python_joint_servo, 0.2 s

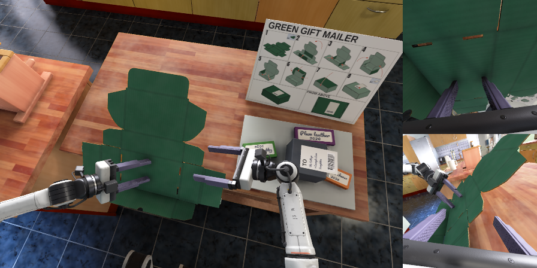R joints 63 38 -63 55 -42 76 -66, 578 -127 911, 1 94 -34, 92 -15 -38, 120. L joints 54 54 -71 118 -128 40 -36, 514 79 861, 53 -58 -62, 77 1 64, 60. Torso joints 317. Base. Camera 401 -195 1614, 36 14 -92, 23 -97 -5
right.servo_j([1.091, 0.660, -1.092, 0.955, -0.741, 1.325, -1.156])
right.gripper.move(0.120)
left.servo_j([0.942, 0.938, -1.237, 2.051, -2.242, 0.700, -0.620])
left.gripper.move(0.060)
torso.move(0.317)
base.move(0.000, 0.000, 0.000)

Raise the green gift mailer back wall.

right.servo_j([1.115, 0.569, -1.111, 0.905, -0.766, 1.335, -1.154])
left.servo_j([0.940, 0.928, -1.243, 2.035, -2.245, 0.702, -0.624])
